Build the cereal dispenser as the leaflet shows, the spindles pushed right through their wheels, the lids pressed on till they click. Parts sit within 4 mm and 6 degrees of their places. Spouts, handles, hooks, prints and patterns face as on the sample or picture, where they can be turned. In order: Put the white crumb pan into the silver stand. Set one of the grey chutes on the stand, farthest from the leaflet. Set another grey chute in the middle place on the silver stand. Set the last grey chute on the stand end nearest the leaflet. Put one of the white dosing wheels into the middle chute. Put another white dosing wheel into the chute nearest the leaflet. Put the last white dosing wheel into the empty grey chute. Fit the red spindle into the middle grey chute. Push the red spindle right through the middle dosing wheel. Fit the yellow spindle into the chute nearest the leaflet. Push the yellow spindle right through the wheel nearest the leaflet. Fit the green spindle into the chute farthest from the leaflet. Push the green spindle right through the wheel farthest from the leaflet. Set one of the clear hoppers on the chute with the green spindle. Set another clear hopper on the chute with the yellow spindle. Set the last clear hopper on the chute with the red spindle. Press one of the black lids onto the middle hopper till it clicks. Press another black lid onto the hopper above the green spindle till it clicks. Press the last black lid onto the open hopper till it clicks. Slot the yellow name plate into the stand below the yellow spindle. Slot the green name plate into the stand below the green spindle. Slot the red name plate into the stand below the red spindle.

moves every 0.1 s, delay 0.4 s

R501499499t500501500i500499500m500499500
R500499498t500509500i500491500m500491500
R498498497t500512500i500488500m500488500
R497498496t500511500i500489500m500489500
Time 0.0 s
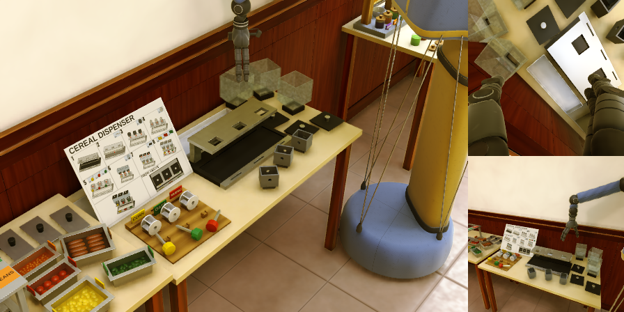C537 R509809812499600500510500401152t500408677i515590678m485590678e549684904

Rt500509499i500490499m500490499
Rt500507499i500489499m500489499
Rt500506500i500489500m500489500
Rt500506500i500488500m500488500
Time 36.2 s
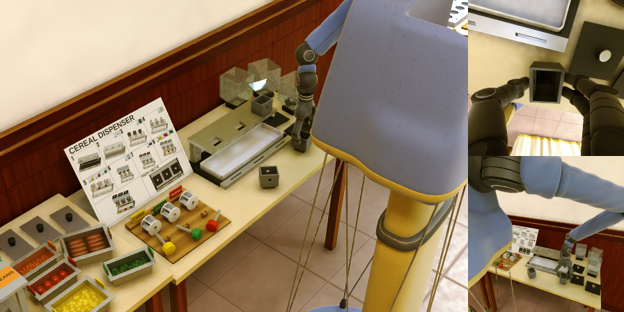C537 R573864768500600500552500585056t500460676i515539678m485539678e646705803

R500489498500502500500t500521494i500484496m500484496
R499477499500505500500t500520495
R497460499500513500500e513482502
R495447498500521500500e516475503
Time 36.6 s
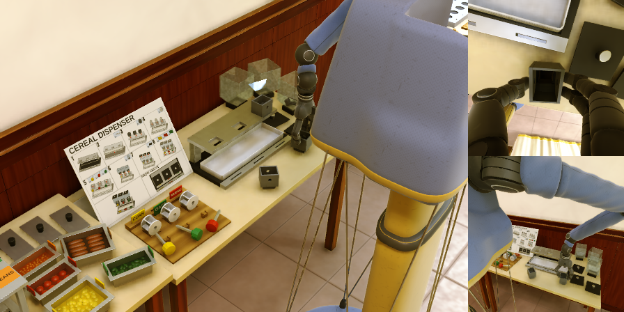C537 R573864768500600500552500585054t500461676i515537678m485537678e646705803

R489439498500528500500e512473503
R482437497499533500500
R472440496499535499500
R465447495499536499500
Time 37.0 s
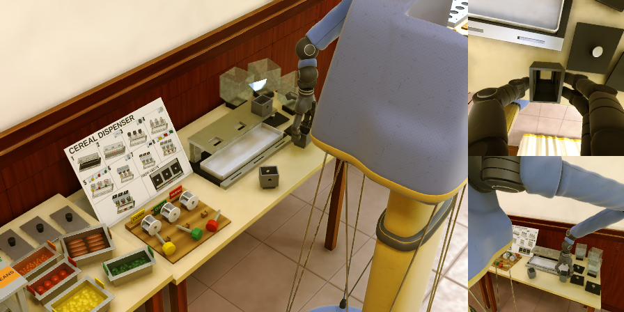C537 R573856768500600500560500580053t500462676i515537678m485537678e650701804

R455458494500536499500
R448468494500535499500e455491504
R441480493500535499500e447496503
R438489493500536500500e443502499
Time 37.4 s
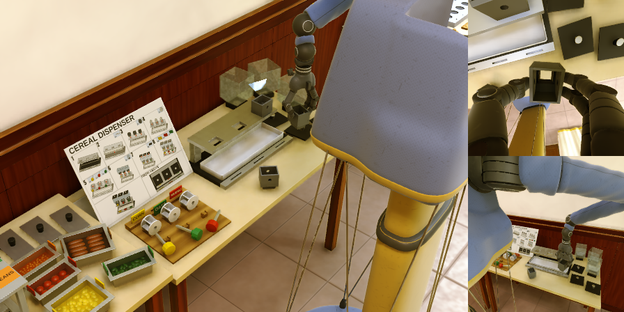C537 R568834767498600500586502552053t500462676i515537678m485537678e653691805

R437499492500536500500
R437504492500534500500
R440510492500531500500
R449513494501525501500
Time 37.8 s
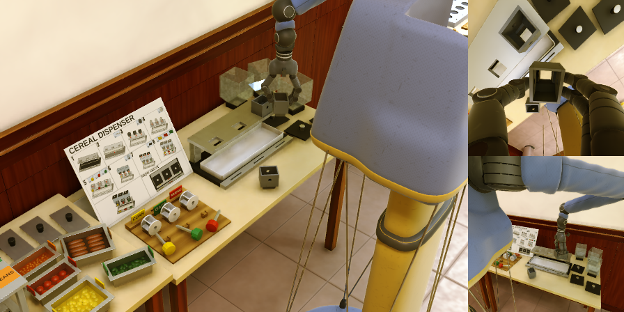C537 R548818765499600500600501503053t500462676i515537678m485537678e635687807

R466516495501517501500
R482517497501511501500
R494512498
R499505499
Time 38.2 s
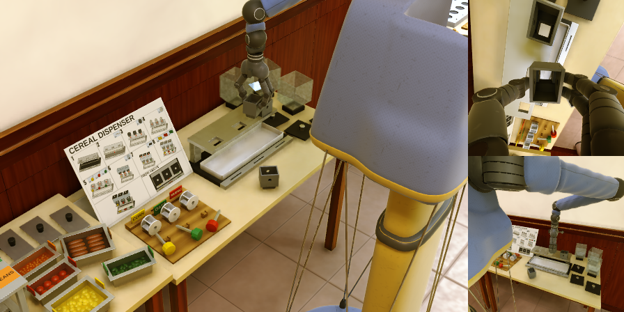C537 R522818762499600499589501454053t500462676i515537678m485537678e610692804

R500501499
R500501498
R500500498e499499500
hold
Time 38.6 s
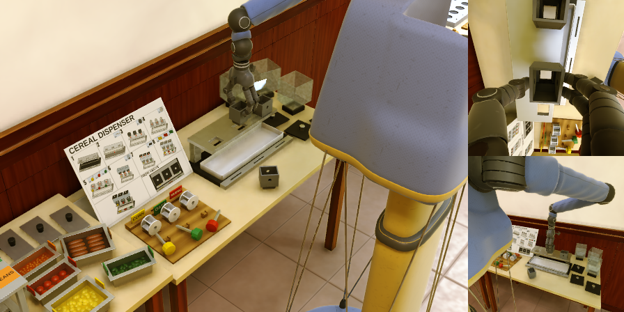C537 R509826761499600500576501435053t500462676i515537678m485537678e601698801

hold
hold
R500499499
R500501499499500500500
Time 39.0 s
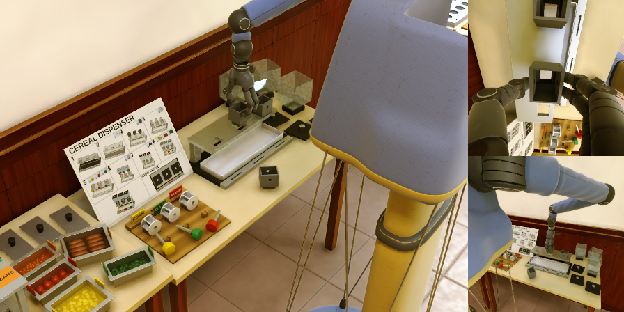C537 R508827761498600500576501435053t500462676i515537678m485537678e600698800

R500503499
R500503499
R500503498500500499500
R500504498
R500504498
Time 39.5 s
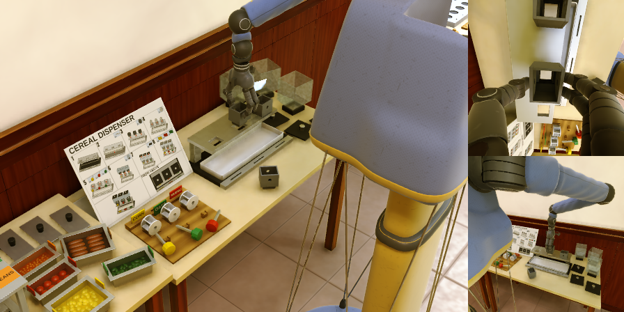C537 R508827761498600500576502435053t500462676i515537678m485537678e601698801

R501504499
R501504499
R500504499
R500504499
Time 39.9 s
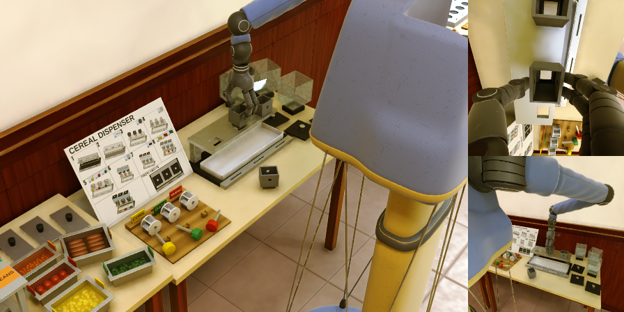C537 R508830761499600499576500435053t500462676i515537678m485537678e600699800

R500504499
R500504499
R500504499
R501503498
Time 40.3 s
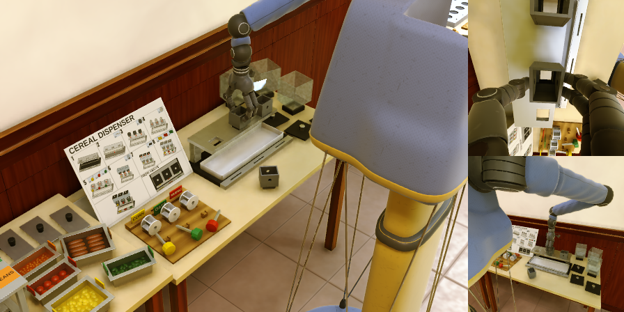C537 R509832761499600499576500435053t500462676i515537678m485537678e599701800

hold
hold
hold
R500498499t500510498i500492499m500492499
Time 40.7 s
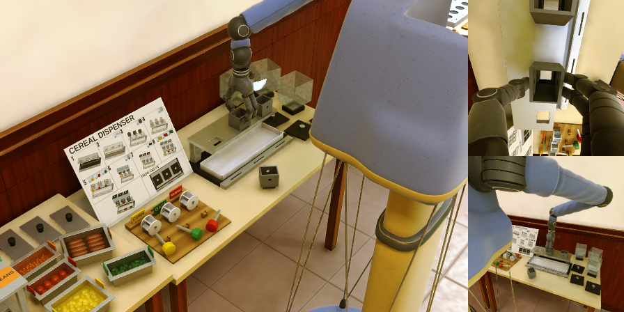C537 R508834761499600499576500435053t500462676i515537678m485537678e599702799

R500497499t500501500i500499500m500499500
R500495499t500498500i500501500m500501500
R500492498t500497500i500503500m500503500
R500488498t500497500i500504500m500504500
R500485499t500493500i500508500m500508500
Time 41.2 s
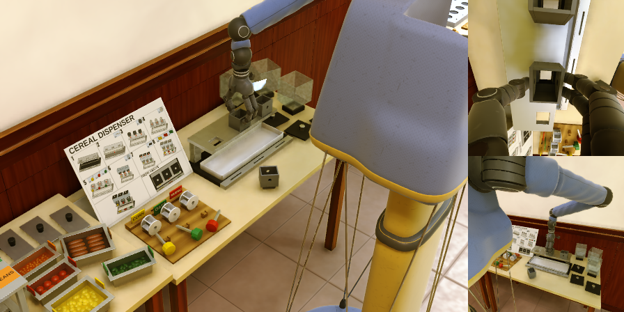C537 R508835761499600499576500435053t500462676i515537678m485537678e599702799

R500484499
R500486499
R500491498
hold
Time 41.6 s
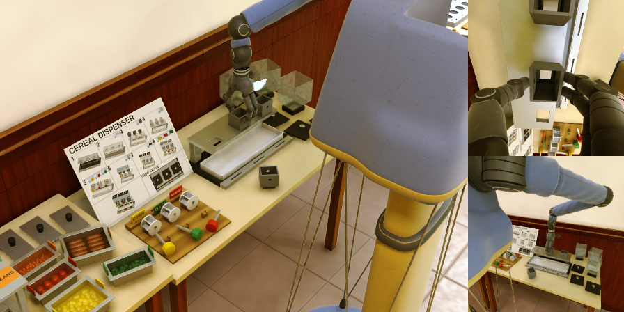C537 R508832761499600499576500435059t500458676i515540678m485540678e600701800

hold
hold
R502488495t500495500i500505500m500505500
R505478490e504488503
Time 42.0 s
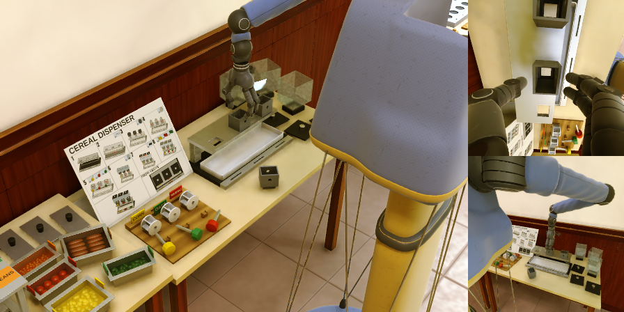C537 R508827761499600499576500435071t500453676i515546678m485546678e600698800

R512479476500501500500i500504500m500504500e505490503
R519489463500502500500e503498501
R523500454500508500500
R524507450500514499500
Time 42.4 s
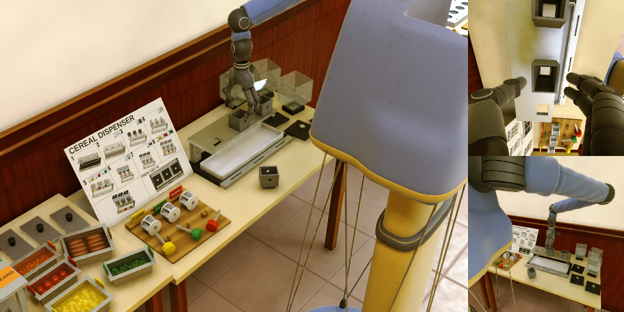C537 R509826760499600499576500435073t500452676i515547678m485547678e601698801

R524514451500518499500
R523516453500520499500
R522517457500520499500
R521518458500519499500e492522493
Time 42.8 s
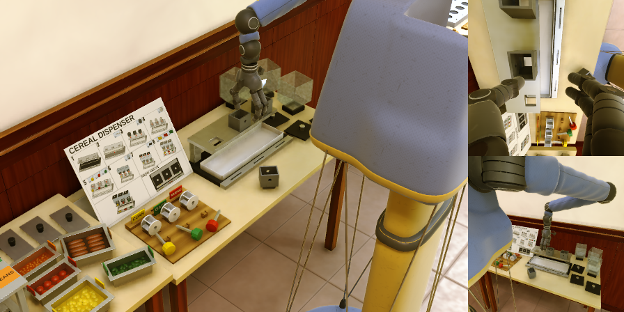C537 R517822745498600499570501429081t500448676i515551678m485551678e602696801

R520521459500520499500e492524492
R519525461500520500500e493528490
R517531464500519500500
R515535469500518500500
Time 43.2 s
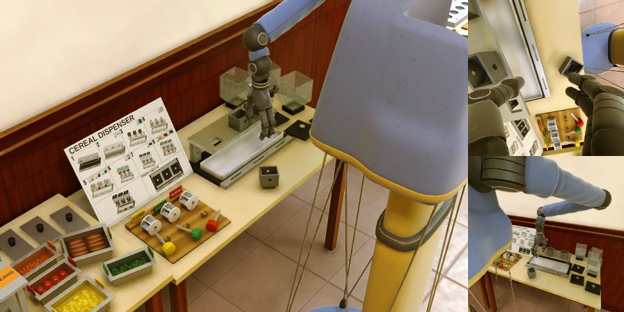C537 R525828729499600500551501414081t500448676i515551678m485551678e599706798

R511535479500514499500
R505529489500509500500
R502517495500505500500
hold
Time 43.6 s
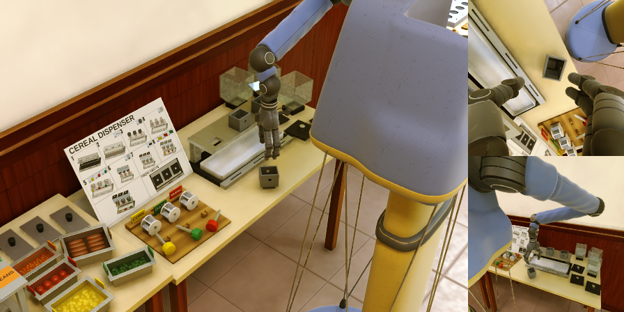C537 R534841711499600500521501402081t500448676i515551678m485551678e594717794

hold
hold
R500510500t500504500i500496500m500496500
R499522500t500505500i500495500m500495500e506510498
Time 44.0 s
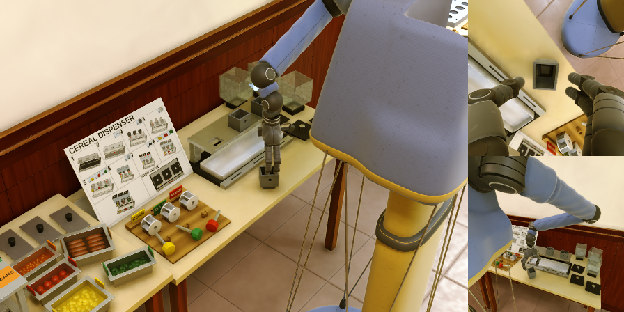C537 R536852707500600500509500400081t500448676i515551678m485551678e594728790

R500528499t500505500e506513497
R500523499t500505500i500495500m500495500e505511497
R500516499t500505500i500495500m500495500
R500509499500500501500t500505500i500495500m500495500
Rt500505500i500495500m500495500
